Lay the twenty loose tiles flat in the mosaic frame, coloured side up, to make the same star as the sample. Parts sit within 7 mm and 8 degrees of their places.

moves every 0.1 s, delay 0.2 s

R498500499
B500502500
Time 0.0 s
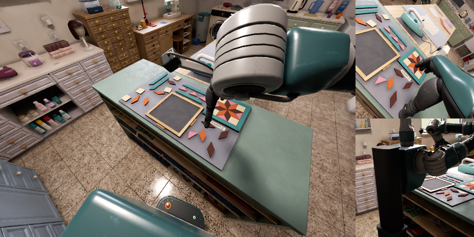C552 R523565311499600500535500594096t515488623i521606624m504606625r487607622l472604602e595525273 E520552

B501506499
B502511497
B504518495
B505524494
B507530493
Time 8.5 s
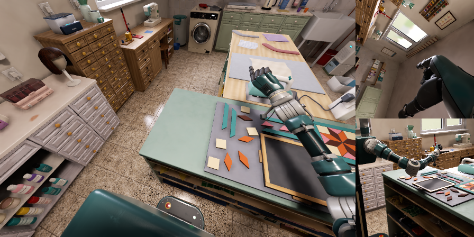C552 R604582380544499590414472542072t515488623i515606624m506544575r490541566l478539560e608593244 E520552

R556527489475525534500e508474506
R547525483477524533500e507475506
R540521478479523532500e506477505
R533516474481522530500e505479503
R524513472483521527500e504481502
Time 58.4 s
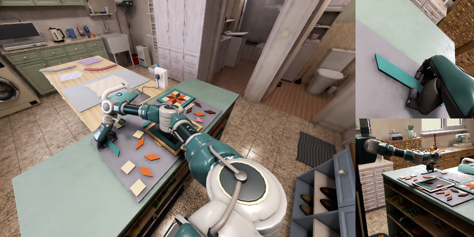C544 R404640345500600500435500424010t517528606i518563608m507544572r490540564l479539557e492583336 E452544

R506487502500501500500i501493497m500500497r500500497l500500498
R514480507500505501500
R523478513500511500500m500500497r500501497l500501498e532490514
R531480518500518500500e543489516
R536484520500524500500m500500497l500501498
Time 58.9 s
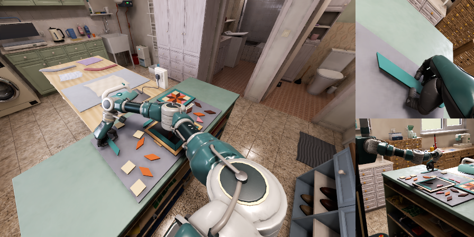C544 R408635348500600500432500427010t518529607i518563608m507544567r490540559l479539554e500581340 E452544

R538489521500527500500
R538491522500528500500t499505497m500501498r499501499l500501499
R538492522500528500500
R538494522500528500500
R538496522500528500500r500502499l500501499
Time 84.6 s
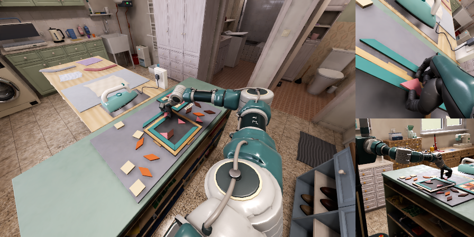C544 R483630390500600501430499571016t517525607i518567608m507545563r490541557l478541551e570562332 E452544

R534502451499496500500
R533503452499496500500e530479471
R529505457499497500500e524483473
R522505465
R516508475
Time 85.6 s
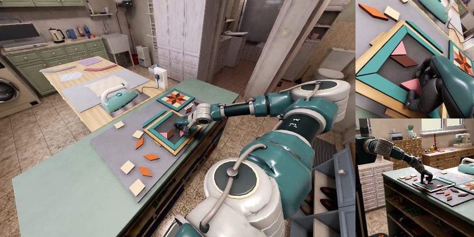C544 R504634360500600500425500566016t517525607i518567608m507545563r490542556l478541551e589548313 E452544

hold
hold
R500500499
R500501500
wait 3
R499501499
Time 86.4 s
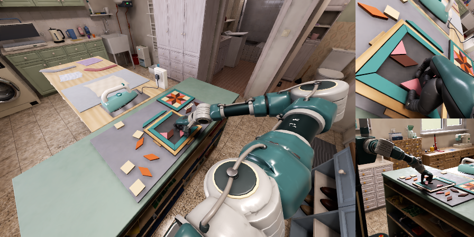C544 R504634360500600500425500566016t517525607i518567608m507545563r490542556l478541551e589548314 E452544

R498503499500499500500
R499505499
R499505498
hold
hold
hold
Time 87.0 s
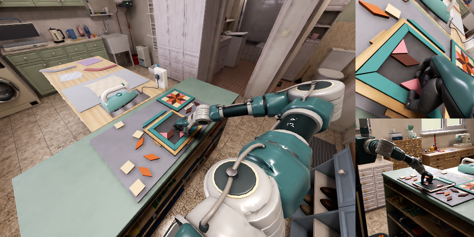C544 R504636360500600499424500565016t517525607i518567608m507545563r490542556l478541551e588549315 E452544

R500499499t500503499i500497499
Rt499500500i500499500
R500499499t500499500i500501500
R499498499t500498500i500502500
R497494501t500497500i500503500
R493490503t500495500i500505500m500499502r500499502l500499501
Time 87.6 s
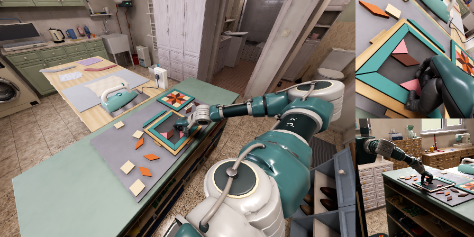C544 R504636360500600499424500565018t516524607i517568608m507545563r490542556l478541551e588548315 E452544

R485486510i499505500m500499506r500499504l500499504
R476485518t500498499m500498507l501498504
R466487526501500500500m500499507r500499506l501500504
R460490531m500500505l501500502
R457493533m500501504r500500504l500500502
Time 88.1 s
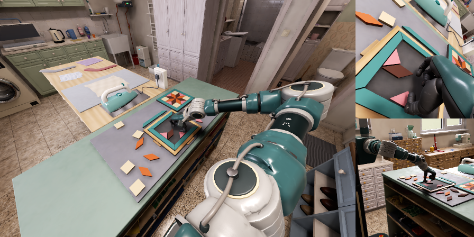C544 R495630368500600500424500565024t517519606i516574608m507543570r490541561l478540555e584552320 E452544

R457495533r500500502l500500502
R457497533r500500502
R457498533501501500500l500500502
R457500533e455517523
R458502532
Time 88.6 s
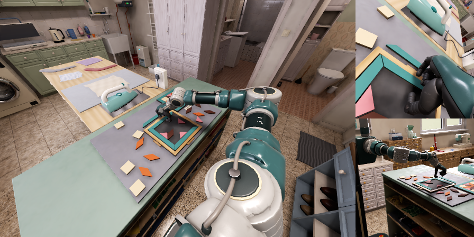C544 R473627385500600499424500565025t517519606i516574608m507543574r490540565l478540558e565565335 E452544

R463503528l501499501
R471506522
R481506515
R489505508
R495503503501500500500
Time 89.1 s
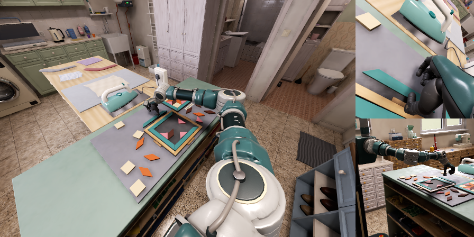C544 R457630398500600499425500566025t517519606i516574608m507543574r490540566l479539560e548570341 E452544

hold
hold
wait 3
R501498498
hold
hold
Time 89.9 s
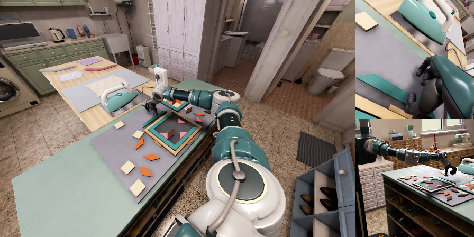C544 R455631400500600500425500566025t517519606i516574608m507543574r490540566l479539560e544572342 E452544

hold
R500499498501500501500t500498500i500503499
R500500497502500502500t499492507i499508506
R501500497503500503500t499488513i499513514
R500500497502500503500t500489515i499511515
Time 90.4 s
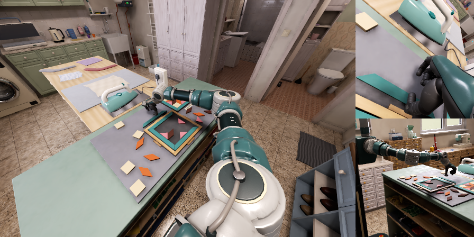C544 R455631400499600501425499566027t517518607i516576608m507543574r490540566l479539560e545572342 E452544

R500500498502500503500t499494509i500506508
R500500498502500503500
R501500498503500503500
R501501497503500502500t500499500
R500501497503500502500t500498500
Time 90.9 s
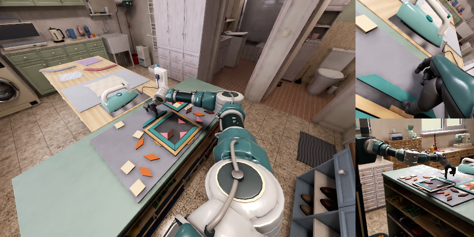C544 R455631400493600506425491565045t515506623i515589624m507543574r490540566l479539560e548572341 E452544

R500501498502500503500
R500500498
hold
hold
hold
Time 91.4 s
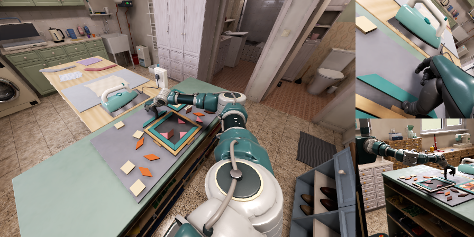C544 R455632400490599508425487565047t515504623i515589624m507543574r490540566l479539560e549572341 E452544

R501501499
R501503500
R501504500
R500504499
R498502499
R496500501
R494498503
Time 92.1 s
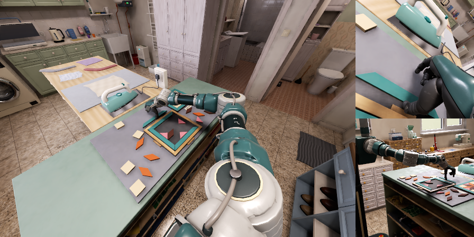C544 R455634400490599508425487565047t515504623i515589624m507543574r490540566l479539560e549573341 E452544

R492498504
R492499505t499500501
R492500506501500500500
R493500505
R495500503t500503500
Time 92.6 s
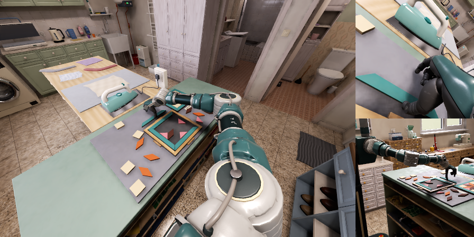C544 R452634403490599508425487565048t515503623i515589624m507543574r490540566l479539560e544574342 E452544

R497499501
R499497499t500504500
R501494498
R501492497
R501493498t500499500
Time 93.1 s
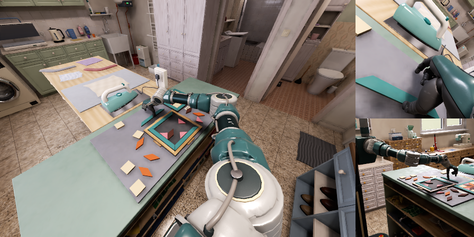C544 R450633405490599509425487565046t514505623i515589624m507543574r490540566l479539560e543575342 E452544

hold
Rt501499500
Rt501499500
R500499498499500499500t501500498i500497495
R500499498495500494500t500505493i500491487
R500499498492500490500t501511484i501489485
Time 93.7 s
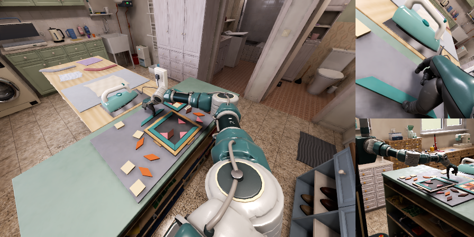C544 R451631404490599509425487565047t515505623i515589624m507543574r490540566l479539560e543574342 E452544

R500500497494499492500t501511486i501490490
R502500496t501510490i501491496
R505500495t500508497i500497499
R506501494500499500500t500504499i500496500e504497500
R505503493t500503500i500498500
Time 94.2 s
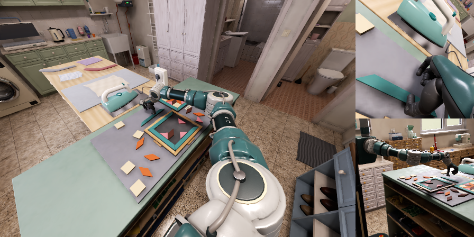C544 R451632403500600500424500565026t517518607i516574608m507543574r490540566l479539560e539573343 E452544

R504503494500498500500
R505504495t501500500
R504504495500499500500t500500499i500497499m500500499l500500499
R503505495500499500500t500501500i500500499m499500500l501500500
R503505495500498500500t500501500i500501500l501500500
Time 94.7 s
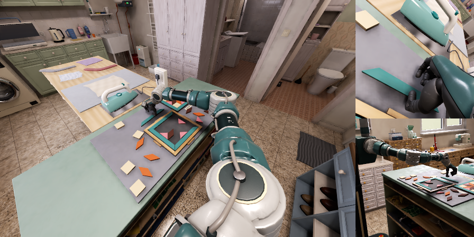C544 R454633401500600500423500563019t517523607i517570608m507543574r490540566l479539560e542573343 E452544

R502506496m500500501l500500501
R502506497
R501505498
R501504498
R500503498
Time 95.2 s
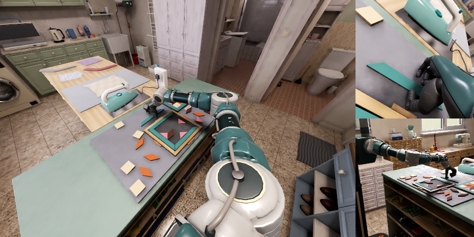C544 R455637400500600500421500562018t517524606i517570608m506543575r490540566l479539560e543574342 E452544

hold
R500500498
hold
hold
hold
R500503499t500505500i500495500
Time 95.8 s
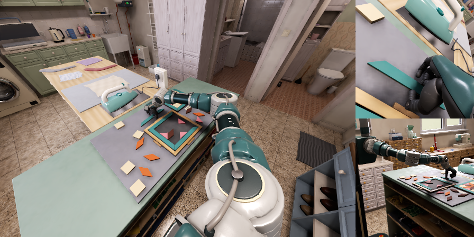C544 R455638400500600500422500562018t517524606i517570608m506543575r490540566l479539560e543574342 E452544

R500506499
R499505498i501495500
R500501498i501495500
Rt500498499i500499499m500500499l500500499
Rt500500499i500498498m500500498r500500498l500500498
Rt500503498i500496497m500500497r500500497l501500497
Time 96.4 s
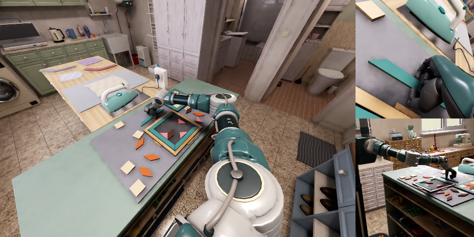C544 R455640400500600500421500562011t517528606i518564608m506543575r490540566l479539560e543575342 E452544

Rm500500497r500500497
Rt501505499i501494499m500500497r500500497l501501497
R500498498m500500497r500500497
R501493498m500500497r500500497l501501498
R504487498500499500500t500505498m500500497r500500497l500500498
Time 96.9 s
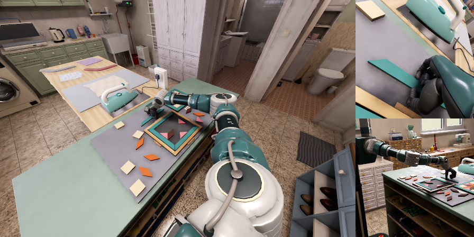C544 R455640400500600500422500562010t517529606i518564607m506544571r490540562l479539556e543575342 E452544

R511481496500494500500t500506497i501493497m500500497l500500498
R519480494500488500500m500500497r500501497l500500498
R525483494500481500500
R527487494499476500500m500501497l500501498
R528490494499474500500
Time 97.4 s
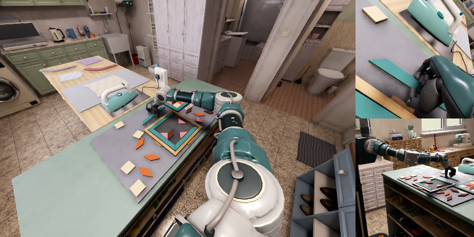C544 R461633399500600500415500553009t518529607i518563608m506544565r490540558l479540553e550571341 E452544

R528491493500474500500r500501499l500501499
R528493492500474501500
R528495492499474501500
R529497493499474500500r499502499
R529497493500474500500
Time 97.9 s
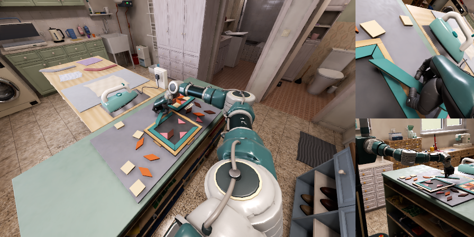C544 R475629396500600500401500510010t518529607i518563608m506545563r490541556l478541551e556570338 E452544

R529498493500474500500
R529499493500474500500
R529500493499474499500e493500502
R529500492499474499500e491499505
R529501493500474499500
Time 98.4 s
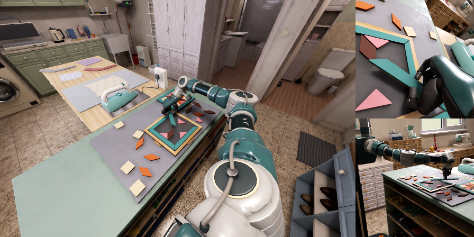C544 R489629393499600500406499465010t518529607i518563608m506545563r490543556l478541551e556570338 E452544

R528503493500475500500
R527504493500478500500
R523506493499482499500
R518507494500489499500
R511508495500495499500
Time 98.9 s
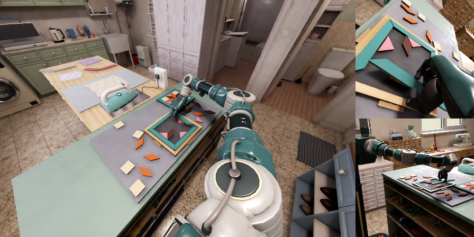C544 R504630390500600500429500429010t518529607i518563608m506545563r490543556l478541551e555570339 E452544

R506504497
R502501498
hold
hold
R500502498500498500500
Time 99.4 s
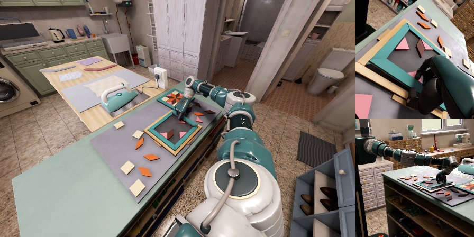C544 R508633389501600500434500425010t518529607i518563608m506545563r490543556l478541551e555571338 E452544

R499505498500497500500
R499506498
R500505498500499500500
R501503498
hold
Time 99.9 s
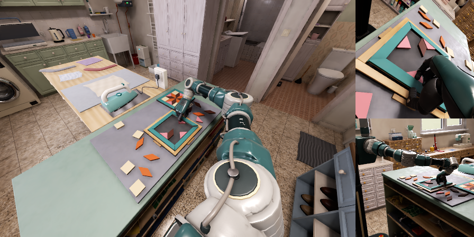C544 R508635389501600499436500423010t518529607i518563608m506545563r490543556l478541551e554572339 E452544

hold
Rt499506497i502492496
hold
hold
Rt499503498i500496498
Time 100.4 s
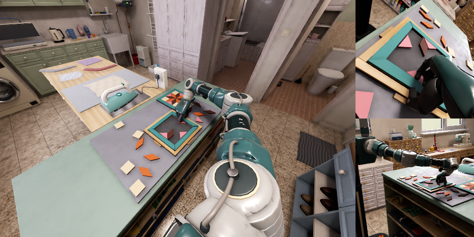C544 R508636389501600499437500423010t518529607i518563608m506545563r490543556l478541551e554572339 E452544

R500498498t500500499i499500500
Rt500499500i500501500
R499497498t500498500i500502500
R498495494t500496500i500505500m500499502r500499502l500499502
R495492489t499491501i499510500m500499506r500498504l500499503
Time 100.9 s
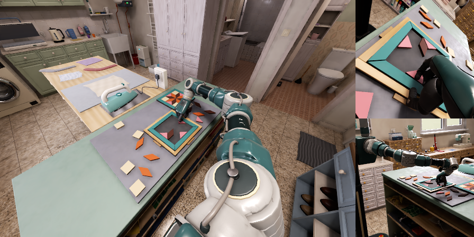C544 R508636389501600499437500423011t517529606i518564608m506545563r490543556l478541551e554572339 E452544

R490490480500501500500t498490501i498512500m500498507r501497505
R485490471501502500500t498492501m500500506r500499506l501499505
R479491461501503500500t499496500m500500505l501500503
R476492454500504501500t500499499m500501504r500500504l500500503
R474494452500505501500l500500502
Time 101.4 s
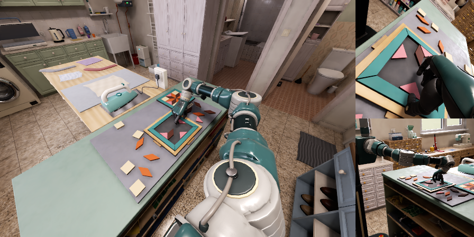C544 R503632380501600500435501424028t515517608i516577608m506543571r490540562l478540556e559570337 E452544

R474496452500505501500r500500502
R473497452499505501500
R473497452499505501500l501500501
R474499452500505500500
R474500452500505500500l500499501
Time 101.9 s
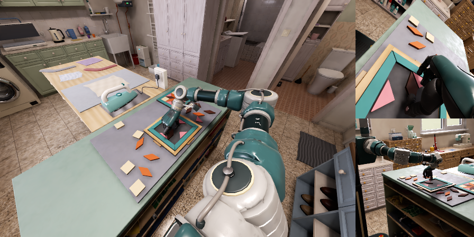C544 R489630357500600500429500429029t516517607i516578608m506544574r490540566l478540558e568565333 E452544

R474500452500505501500
R474501452500505501500e495500503
R474503452500504501500
R473504452500504501500
R474506452500505500500l501500500
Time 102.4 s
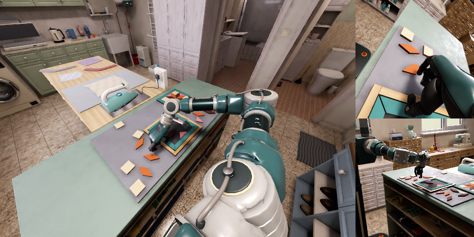C544 R474631331500600500423500436029t516517607i516578608m506544574r490540566l478539560e567566333 E452544

R475507454500505500500
R478510460500504501500
R483512467
R489512478500501500500
R494510488
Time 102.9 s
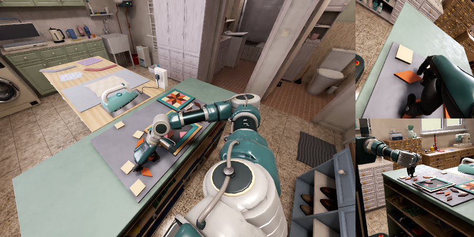C544 R462636310500600500419500442029t516517607i516578608m506544574r490540566l479539560e559573337 E452544

R498506495
hold
hold
R501504499t500502500i500498500
R500507499t501508500i501493500
R500506499t502511500i502489500
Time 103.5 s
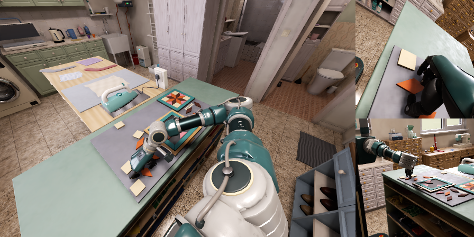C544 R460639307500600500419500442029t516517607i516578608m506544574r490540566l479539560e557576337 E452544

Rt500502499i500498499
Rt500497500i500499500
Ri500498499
Rt500500499i501494499m500500498r500500498l500500498
Rt500505499i501492498m500500497r500500497l500500497
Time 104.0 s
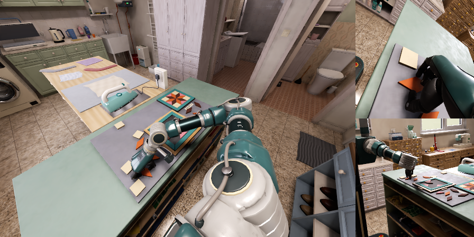C544 R460641307500600500419500442021t516522606i517571608m506544574r490540566l479539560e556576337 E452544

Rt500506498i501493498m500500497r500500497l501500497
Rt501506499m500500497r500500497l501501497
Ri501494498m500500497r500500497
Ri501493498m500500497r500500497l500500498
Rm500500497r500500497l500500498
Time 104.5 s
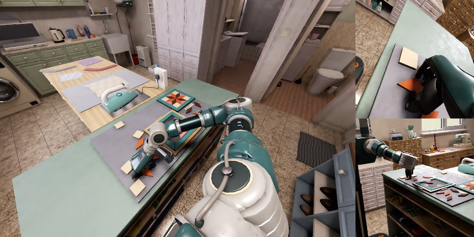C544 R460640307500600500419500442017t517523606i517567607m506544570r490540562l479540556e556576337 E452544

R500500499m500500497l500500498
R501495501m500500497r500501497l500501498
R504488504500501500500
R510482513500503500500t499504498m500501498l500501499
R517481523500506500500
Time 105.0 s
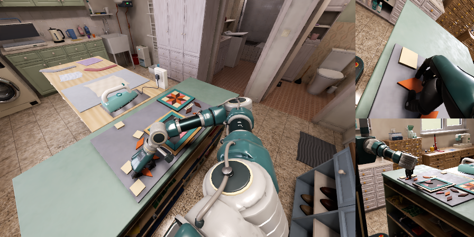C544 R461639308500600500419500442017t518524607i517567608m506544565r490541558l479540552e558575337 E452544

R523484534500511500500m500501498r500501499l500501499
R528487541501514500500
R531491545501516500500
R531494546500516500500r499501499
R531497546500516500500
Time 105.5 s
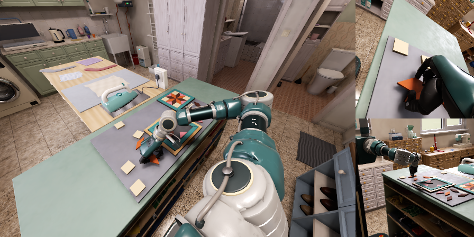C544 R470632321500600500411500454017t517524607i517567608m506545563r490542556l478542551e569566332 E452544

R531498546501515500500
R531501546501515500500
R530503545501515499500
R527505539500513499500
R521505531501510500500
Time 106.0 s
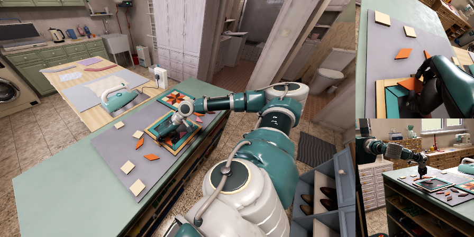C544 R486630345499600501402499480017t517524607i517567608m506545562r490543556l478542551e580554324 E452544

R514507520501506500500
R509507511
R504504504
hold
hold
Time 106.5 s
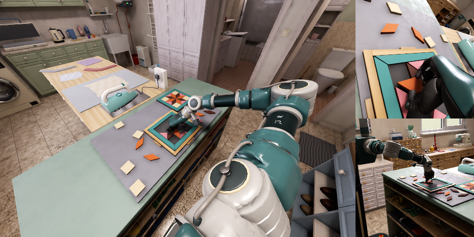C544 R496634361500600501400500495017t517524607i517567608m506545562r490543556l478542551e582552322 E452544

hold
hold
R499500499
hold
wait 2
R499500498500499500500
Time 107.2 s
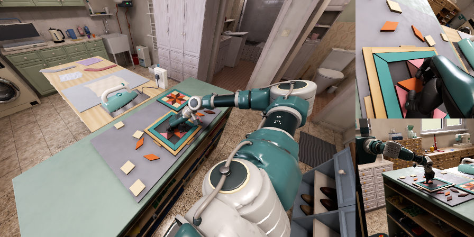C544 R496634361500600501400500495017t517524607i517567608m506545562r490543556l478542551e582552322 E452544

R498502498
R498504499
R499505499t498504498r500501500
R500504498
hold
hold
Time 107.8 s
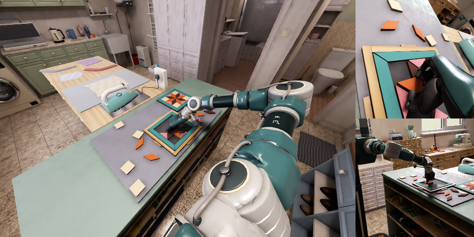C544 R496636361500600501400500494017t516524607i517567608m506545562r490543556l478542551e581553323 E452544

hold
R500498499t500502499i501496499
Rt501500500i500499500
Rt500499500i500501500
R499498498t500498500i500502500
R495496497t499497500i499503500
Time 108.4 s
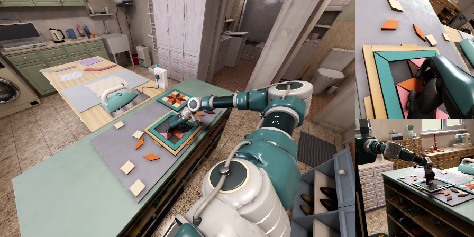C544 R496636361500600501400500494017t516524607i517567608m506545562r490543556l478542551e581553323 E452544

R488494495t499493500i499508500m500499505r500498503l501498502
R477493492t500496499i499507499m500498507r500499503l501497503
R467493489m500499508r500498506l500499504
R458494486m500500506r500499504l500499503
R451496484m500500505
